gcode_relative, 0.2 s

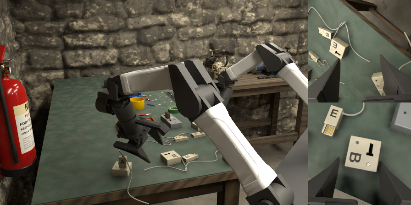R 553 -256 837, 16 52 -84, 95 -32 -2, 75. L 472 202 919, -2 -44 -90, -4 90 -43, 75. Camera -67 871 1357, 59 -74 -31, -79 -62 -3

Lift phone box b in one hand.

T1 G91 G1 X0.0 Y0.0 Z0.0 A0.0 B0.0 C0.0 S74.2
T2 G91 G1 X-3.7 Y-23.1 Z1.7 A0.5 B-6.1 C-13.4 S74.6
